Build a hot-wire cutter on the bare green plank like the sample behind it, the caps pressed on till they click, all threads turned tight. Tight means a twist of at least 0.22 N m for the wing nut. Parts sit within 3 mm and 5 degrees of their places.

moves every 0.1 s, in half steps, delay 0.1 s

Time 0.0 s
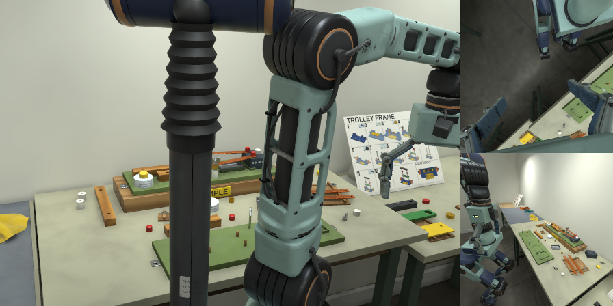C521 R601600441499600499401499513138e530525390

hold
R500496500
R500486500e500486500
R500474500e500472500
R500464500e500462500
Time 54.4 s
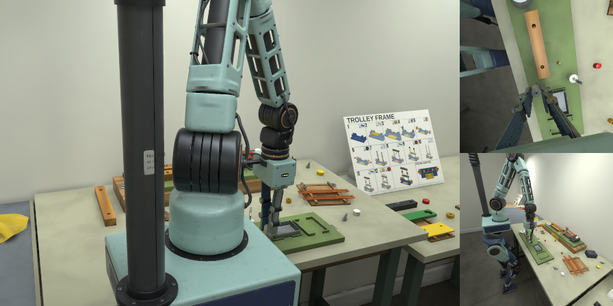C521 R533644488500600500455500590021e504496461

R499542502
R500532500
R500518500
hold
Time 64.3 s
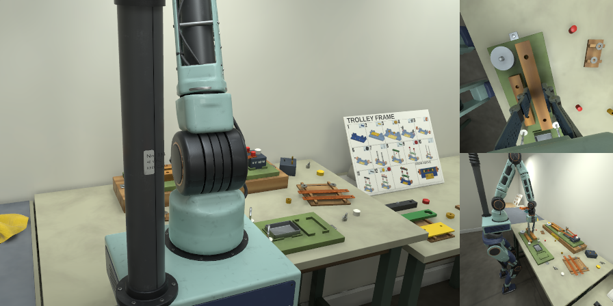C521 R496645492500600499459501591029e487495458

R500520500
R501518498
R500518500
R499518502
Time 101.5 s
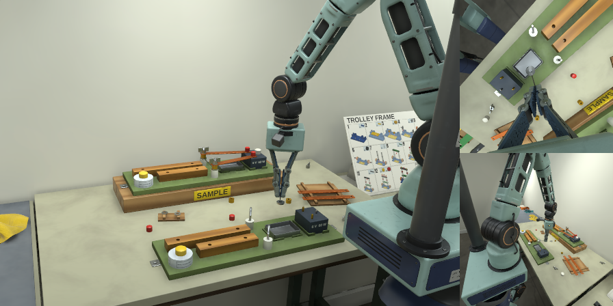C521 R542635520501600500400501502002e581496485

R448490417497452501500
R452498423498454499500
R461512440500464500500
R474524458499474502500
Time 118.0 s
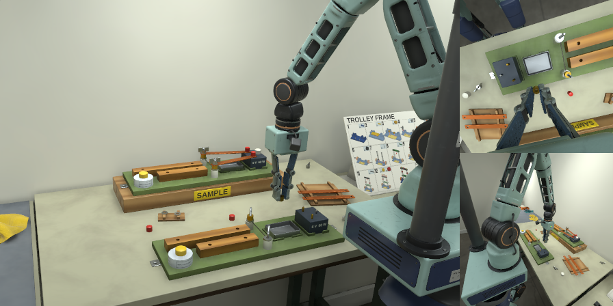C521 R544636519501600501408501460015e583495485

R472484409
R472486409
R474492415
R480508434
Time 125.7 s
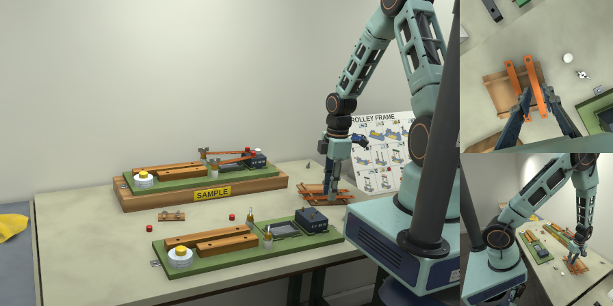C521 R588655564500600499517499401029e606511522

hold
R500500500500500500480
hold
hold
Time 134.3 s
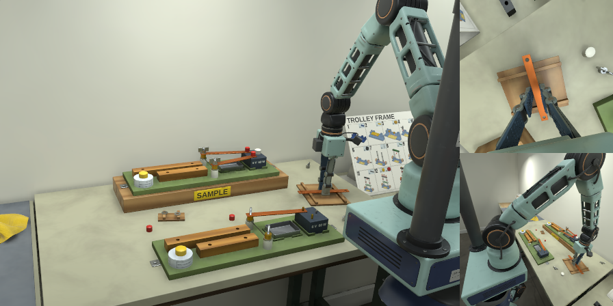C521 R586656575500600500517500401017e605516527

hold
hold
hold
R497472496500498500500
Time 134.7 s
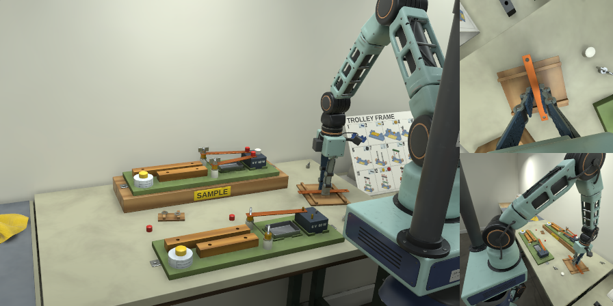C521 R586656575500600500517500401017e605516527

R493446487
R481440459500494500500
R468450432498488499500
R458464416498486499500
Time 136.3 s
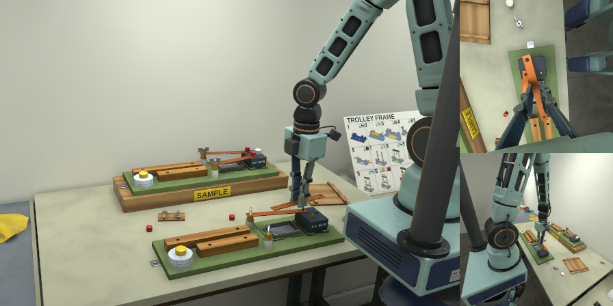C521 R554634508501600501553500415017e596491485

R477524452498492499500
R489518477
R496506494
hold
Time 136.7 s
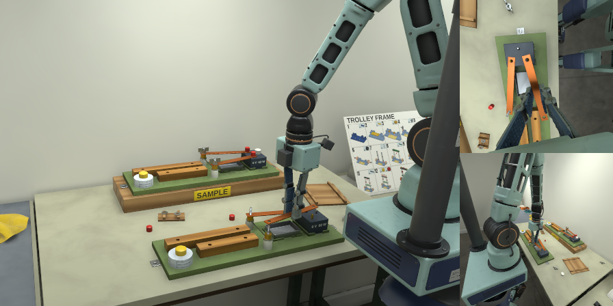C521 R550638499502600500557499418017e591492484

hold
hold
hold
R500508500502500501500
R500516500
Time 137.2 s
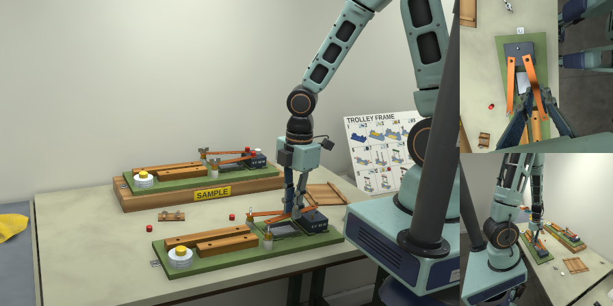C521 R550638499502600500557499418017e591492484

R500522500
R500524500
R500526500
R500526500
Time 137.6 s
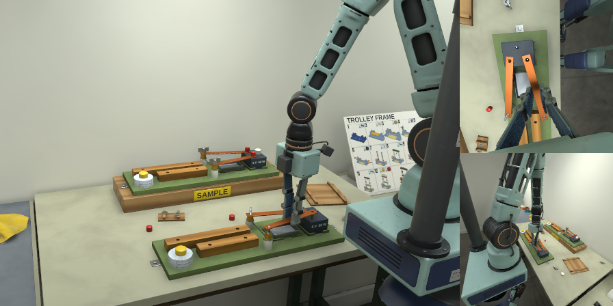C521 R550642499502600501557500418017e587494487

R500516500
R500504500
hold
hold
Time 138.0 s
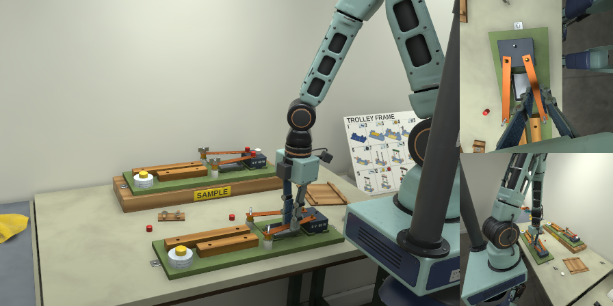C521 R549646499501600501557500418017e584496489

R500500500500500500513
hold
hold
hold
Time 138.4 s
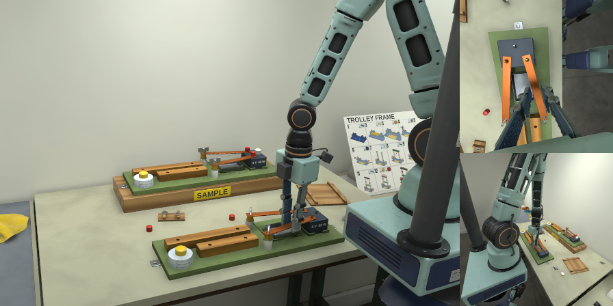C521 R549646499501600501557500418030e584496489

hold
hold
R500470500500500500495
R495442502500498500500
R469436511500490500500
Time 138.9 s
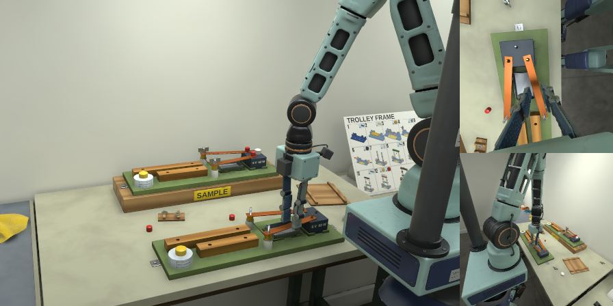C521 R549641499501600501557500418025e586495488

R438448524500480500500
R415474535498472499500
R404498538498468499500
R399510538500466500500
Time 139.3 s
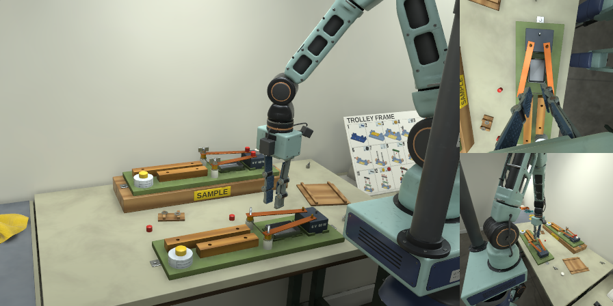C521 R535633505501600500570499429025e589494487

R399510538499466502500
R399510538501466503500
R399512538501466503500
R400512537501466503500
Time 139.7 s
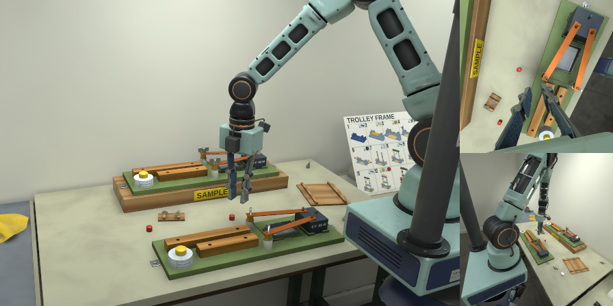C521 R513635513502600500586499449025e577504499

R401510539501466503500
R401510539501466503500
R401512539501468503500
R408520536501470503500
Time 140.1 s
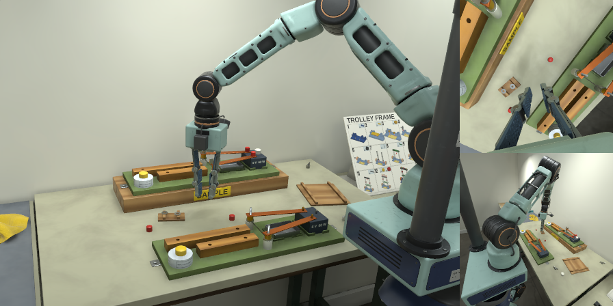C521 R491637522501600499596499473025e565518508

R416530533501472503500
R439540523501480503500
R467544512501488503500
R487530504
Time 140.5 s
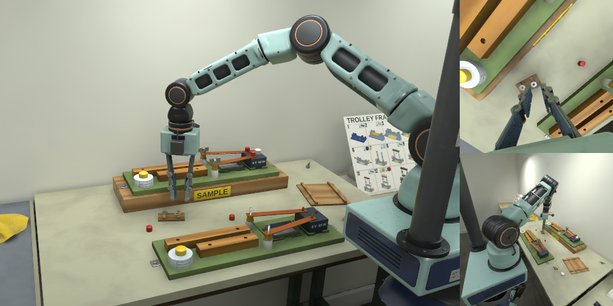C521 R475645528501600499600499491025e553535512

hold
R500498500502500501500
R500498500
hold
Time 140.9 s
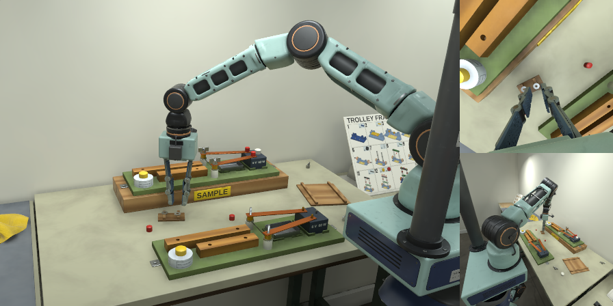C521 R474647528501600500600499493025e551538513

hold
R499518497
R497534496
R497540496
R498534499
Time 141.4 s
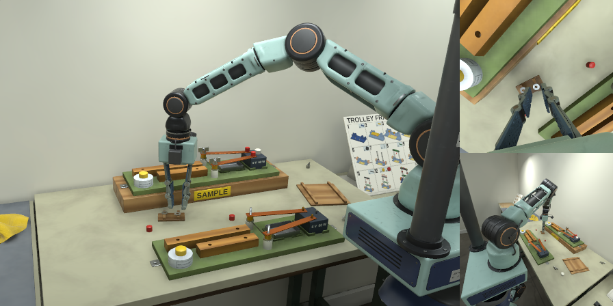C521 R474651528501600500600499493025e550540513

R500520500
R500506500
hold
hold
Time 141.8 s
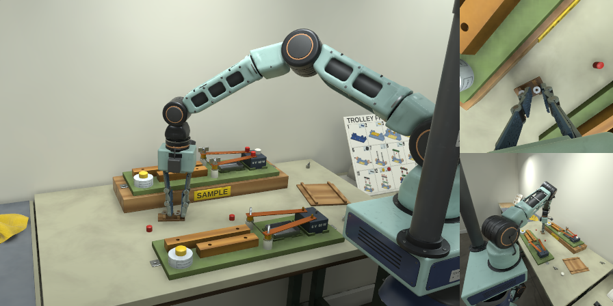C521 R474656528501600500600499493025e549543513

R500500500500500500485
hold
R500500500
hold
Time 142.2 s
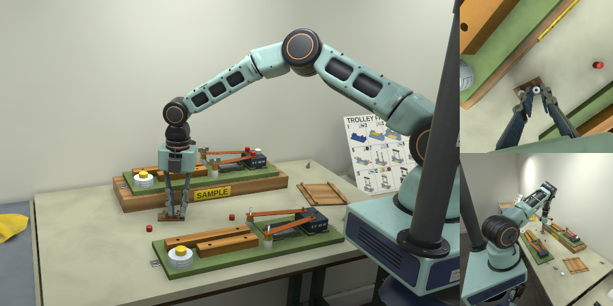C521 R474656528500600500600499493018e549543513

hold
hold
hold
hold
R504474497
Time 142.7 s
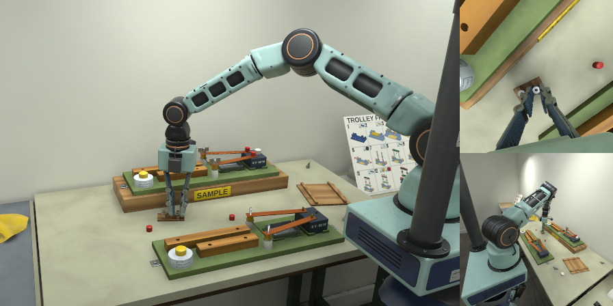C521 R474656528501600500600499493017e549543513

R513448493
R537438476
R564448459
R578462448501500498500
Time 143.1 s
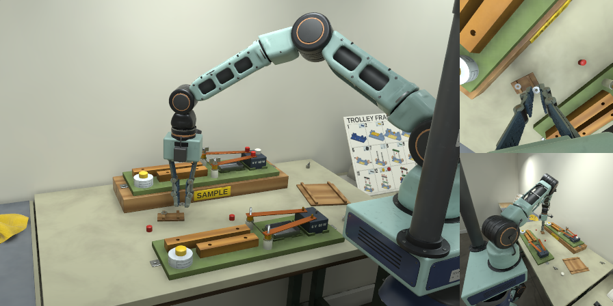C521 R480645524500600500600500493017e553534512

R585474444
R586480443
R585482444
R586482445
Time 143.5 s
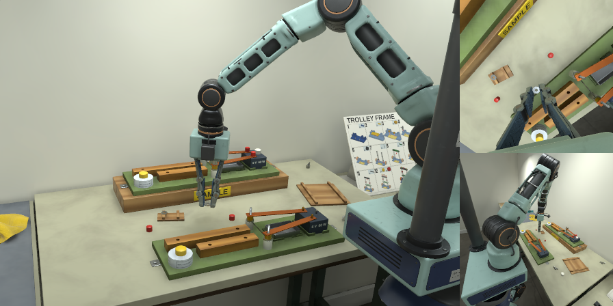C521 R500639510500600501600500493017e568513505

R585482444
R585480444
R586480443
R585484444
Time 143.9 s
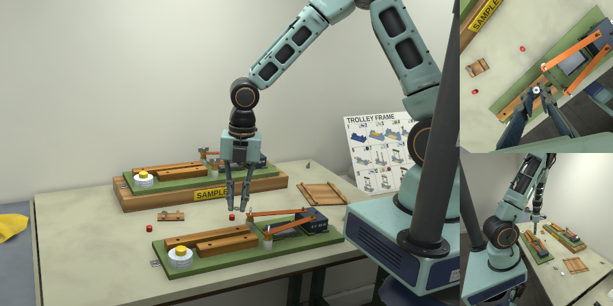C521 R517635500500600501600500493017e577503498

R578492448
R562508458
R541522472
R521520486
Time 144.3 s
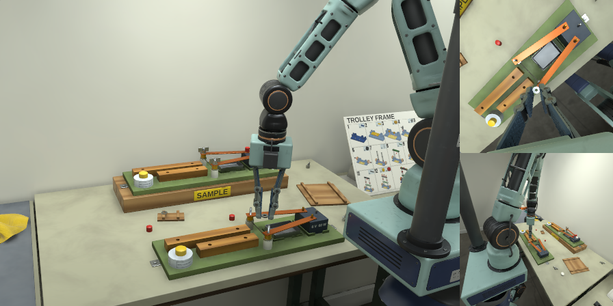C521 R533635489500600501600500493017e586495489

hold
hold
R500500500
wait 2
R500508500
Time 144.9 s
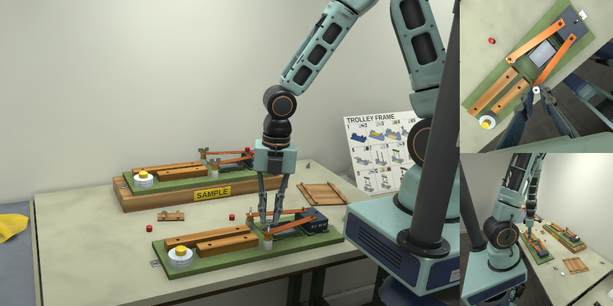C521 R534637488501600500600499493017e585495489

R500518500
R500522500
R502522501
R500522500
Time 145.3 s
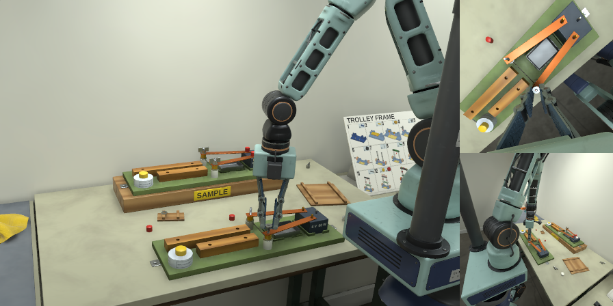C521 R534641488501600500600499493017e583497491

R500520500
R500512500
hold
hold
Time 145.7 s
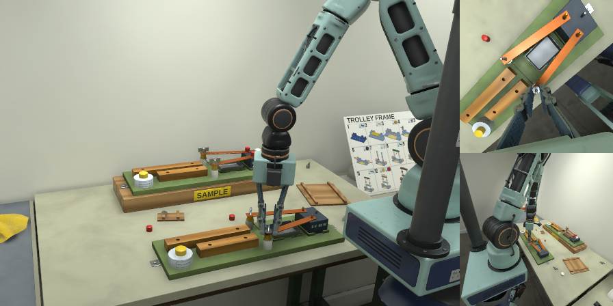C521 R534644488501600500600499493017e580499492

R500500500500500500513
hold
hold
hold
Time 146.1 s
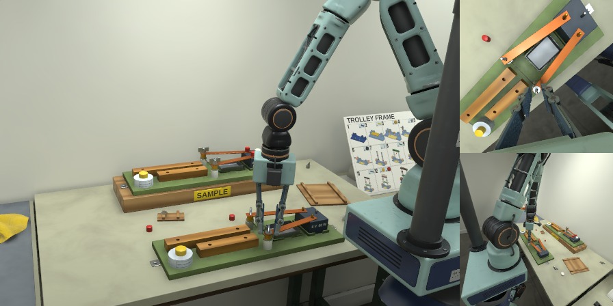C521 R534644488501600501600499493030e580499492

hold
hold
R500474500
R495446504
R471438517
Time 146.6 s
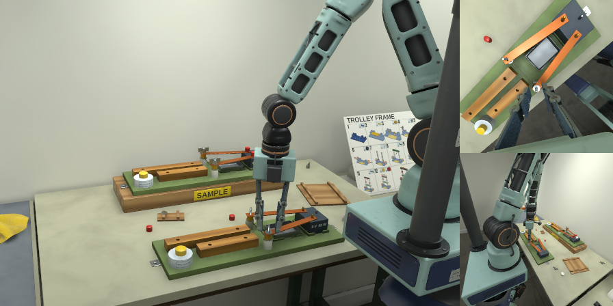C521 R534640489501600501600499493030e582498491

R445450533
R424476544
R414502550
R410514553e440544539
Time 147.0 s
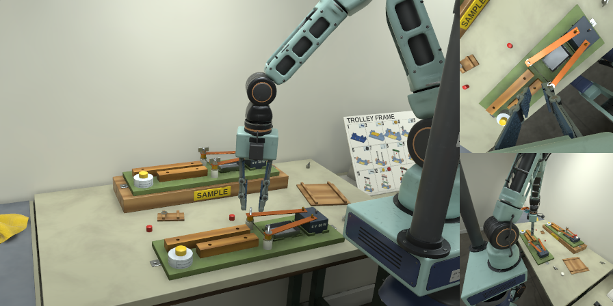C521 R522631496501600500600499493030e584497493

R409516555e440548534
R410516553e444552534
R410518553e447558533
R410518553
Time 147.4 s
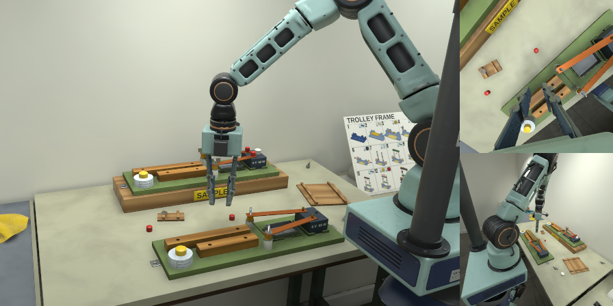C521 R502635508502600500600498493030e571509502

R410516553
R412516554
R411518551
R414522550
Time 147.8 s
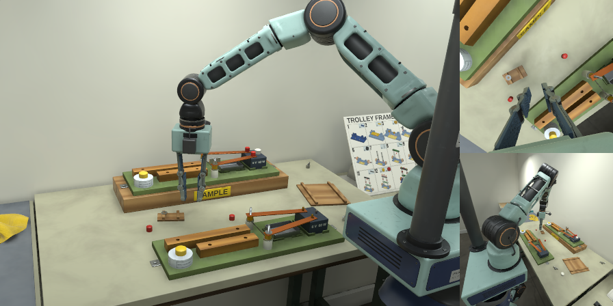C521 R482639520502600500600498493030e559524508

R420526547
R436532537
R459536524
R480524512
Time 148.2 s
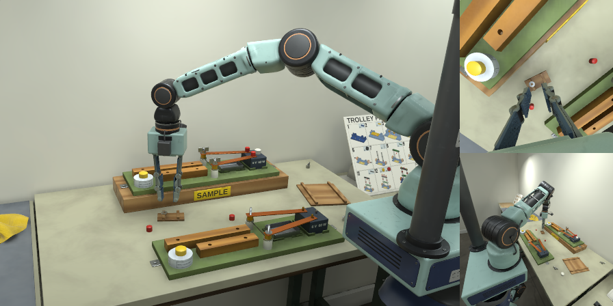C521 R467645528502600500600498493030e547542510

hold
hold
hold
hold
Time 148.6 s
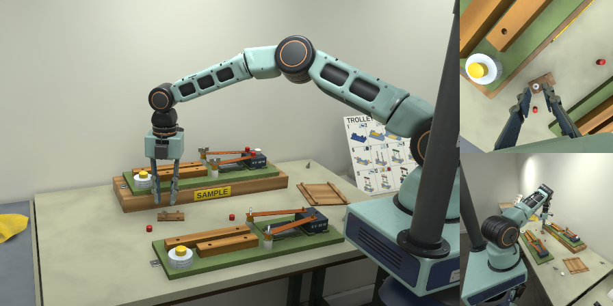C521 R465647529501600500600499493030e545546509

hold
R496518498
R496536495
R496542495
R496534498
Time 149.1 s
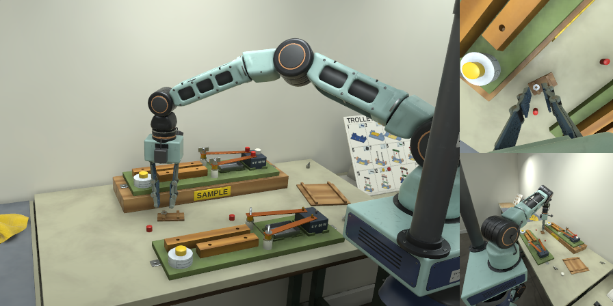C521 R465651529501600500600499493030e544549509

R498518499
R500506500
hold
hold
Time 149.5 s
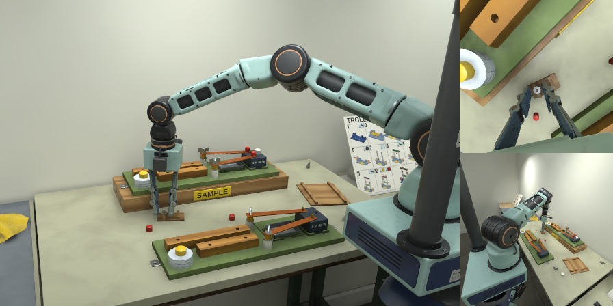C521 R464656529501600500600499493030e543552509

R500500500500502500480
hold
R500500500500500500500
hold
hold
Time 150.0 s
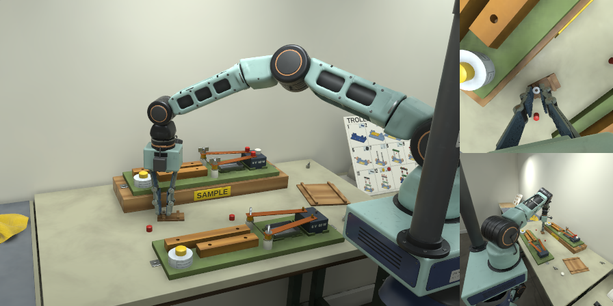C521 R464656529501600500600499492017e543552509

hold
hold
hold
R506472496
R517446493
